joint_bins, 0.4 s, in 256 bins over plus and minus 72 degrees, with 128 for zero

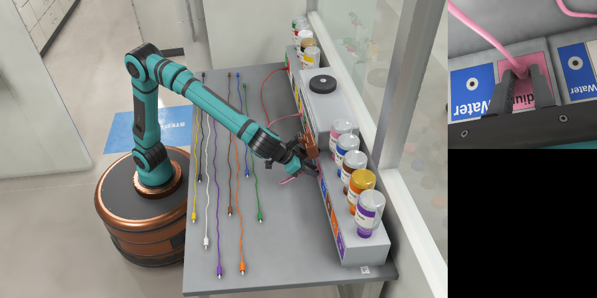R joints 33 13 96 46 41 -69, 824 -365 60, 72 10 -68, -14 99 0, 22. Camera 733 -1285 1031, -16 72 -68, 99 12 -11

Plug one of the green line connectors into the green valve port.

129 126 129 127 130 130 51
